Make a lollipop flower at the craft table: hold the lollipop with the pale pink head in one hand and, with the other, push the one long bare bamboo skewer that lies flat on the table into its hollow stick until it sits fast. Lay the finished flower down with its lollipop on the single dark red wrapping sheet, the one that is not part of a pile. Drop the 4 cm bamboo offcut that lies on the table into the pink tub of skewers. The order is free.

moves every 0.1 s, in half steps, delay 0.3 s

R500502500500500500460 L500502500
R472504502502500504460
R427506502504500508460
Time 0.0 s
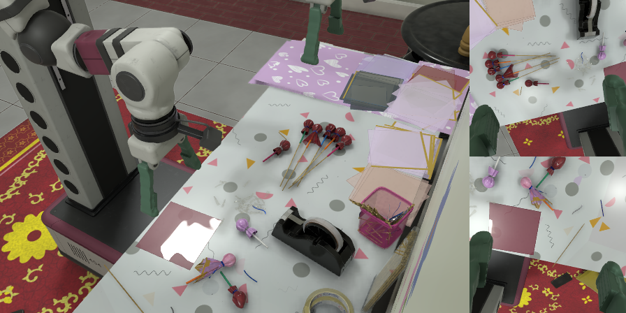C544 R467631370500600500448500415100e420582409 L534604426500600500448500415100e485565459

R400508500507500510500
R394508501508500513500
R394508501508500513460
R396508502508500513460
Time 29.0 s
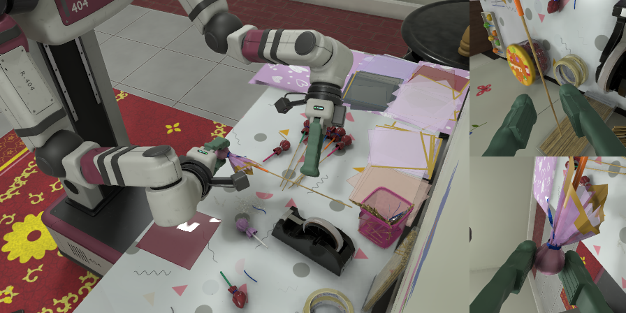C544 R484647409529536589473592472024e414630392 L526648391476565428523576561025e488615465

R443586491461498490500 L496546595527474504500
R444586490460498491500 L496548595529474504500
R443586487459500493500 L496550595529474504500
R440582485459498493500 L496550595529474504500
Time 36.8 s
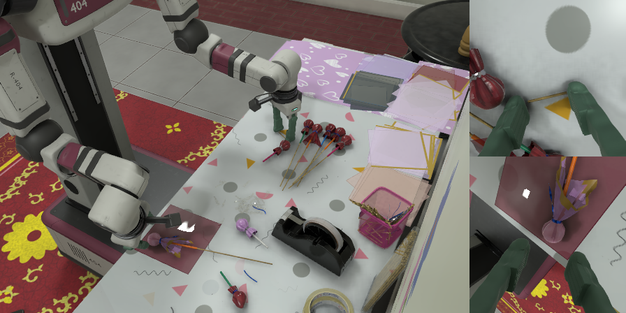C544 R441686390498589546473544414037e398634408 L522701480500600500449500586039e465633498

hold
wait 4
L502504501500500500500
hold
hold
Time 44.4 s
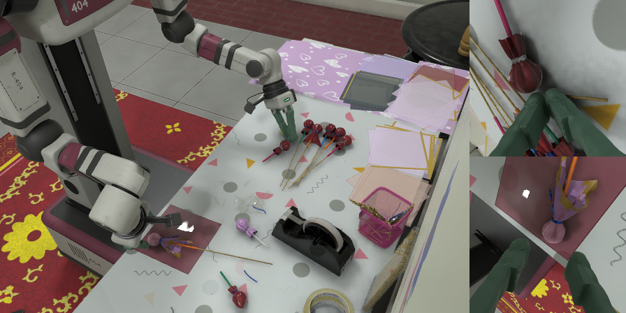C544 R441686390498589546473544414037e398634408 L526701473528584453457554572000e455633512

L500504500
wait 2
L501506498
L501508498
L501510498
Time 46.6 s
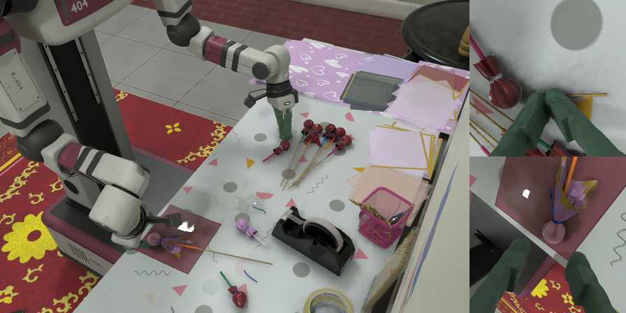C544 R441686390498589546473544414037e398634408 L522702477511596472469530590000e460633507

L490510515514510505500
L491510513515510506500
L491510513515512506500
L491510513514512505500
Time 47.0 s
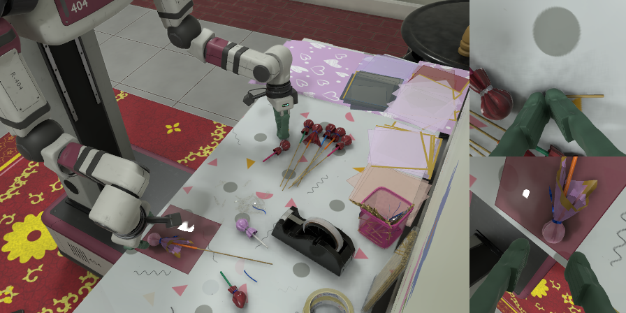C544 R441686390498589546473544414037e398634408 L521702479506598482475519595000e460633505

L492510511510508503500
hold
L497508505
L498508499
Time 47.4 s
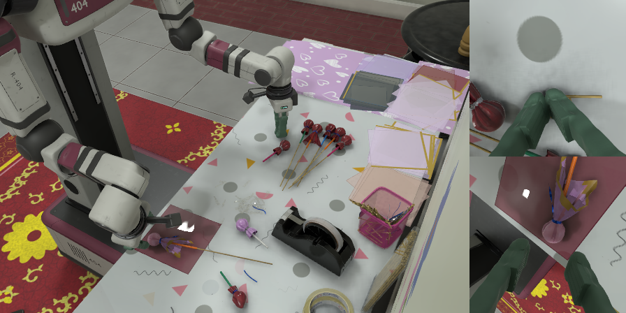C544 R441686390498589546473544414037e398634408 L519702480502600491482510598000e461633502

L498504496
L499496494
L499486494
L500476497
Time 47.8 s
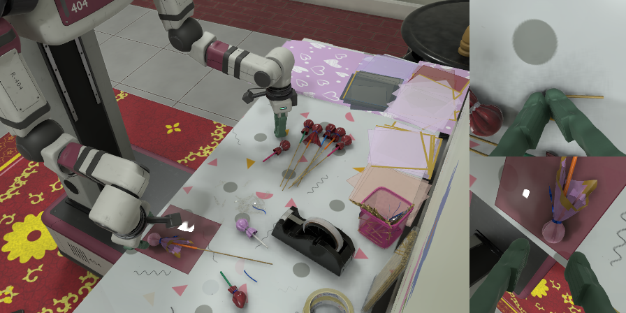C544 R441686390498589546473544414037e398634408 L519702481502600493483507598000e461634501

L500480500
hold
hold
hold
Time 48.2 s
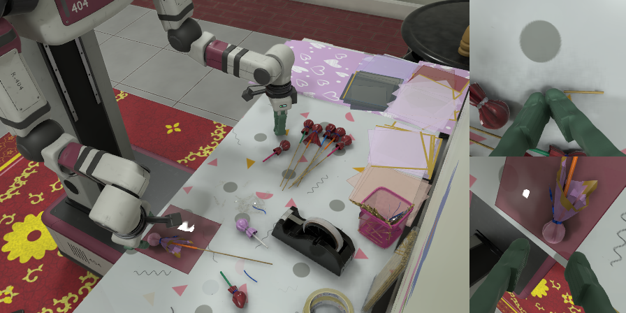C544 R441686390498589546473544414037e398634408 L519699480501600493483507598000e460634502

hold
L498504499488510499500
L498508499474518499500
L497510500470520498500
L494508501470520498500
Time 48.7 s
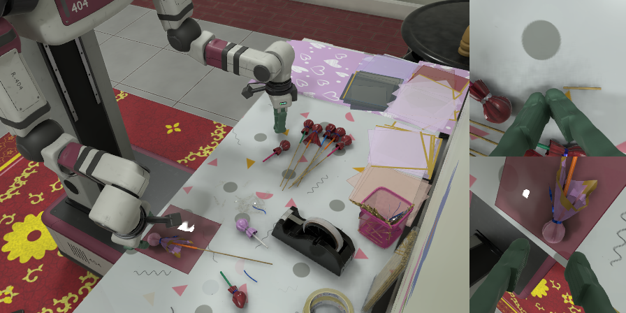C544 R441686390498589546473544414037e398634408 L519698480501600493483507598000e460634502

L496508499468520500500
L497510500470518501500
L499512502478512499500
L499516502488506499500
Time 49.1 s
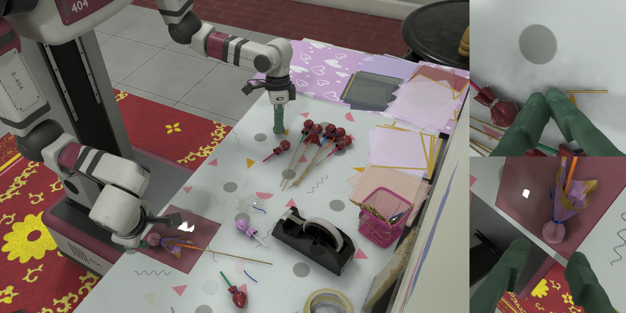C544 R441686390498589546473544414037e398634408 L518699480500596472498528596000e460633511

L499514502
L500510500
L499510504503500500500
L501510508507500500500
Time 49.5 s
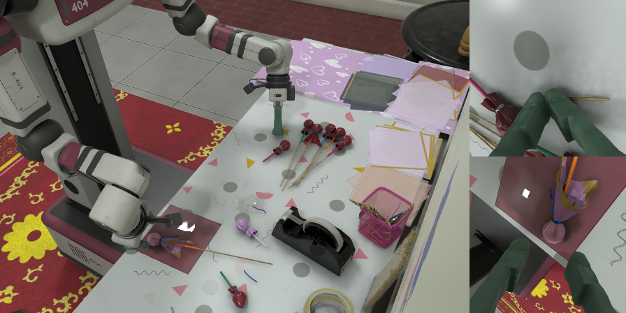C544 R441686390498589546473544414037e398634408 L517701480496590457507543590000e463631517

L502510511513498499500
L504510515516494499500
L505510521516494499500
L505510521514494500500
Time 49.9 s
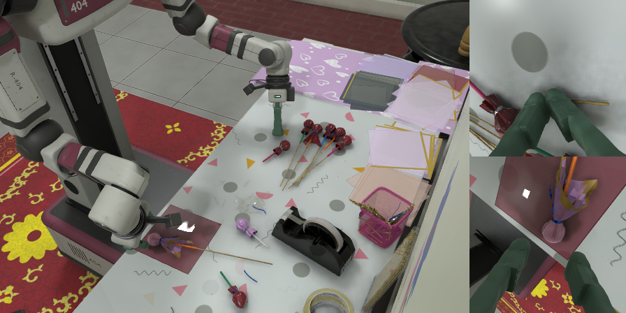C544 R441686390498589546473544414037e398634408 L517701480497591458507542590000e463631517

L503510520514492500500
L504510522517492500500
L504510522517494500500
L505510518516494499500
